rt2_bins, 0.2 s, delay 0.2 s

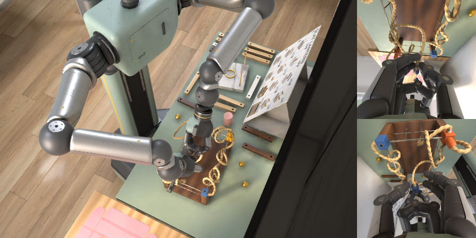R 503 -203 214, -17 48 -86, -94 -34 0, 27, tips 0 -23 145, 23 24 147, 0 21 147, -23 -21 97. L 489 -157 221, 15 -45 -88, 95 31 0, 4, tips 0 12 145, 23 -1 142, 0 -9 146, -23 22 97. Base. Camera 928 -590 1442, -40 34 -85, 72 69 -6

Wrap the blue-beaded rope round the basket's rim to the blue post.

0 140 104 102 123 127 129 201 128 128 128 128 128 128 128 128 128 128 128 128 131 127 102 130 128 130 255 128 128 128 128 128 128 128 128 128 128 128 128 128 128 128
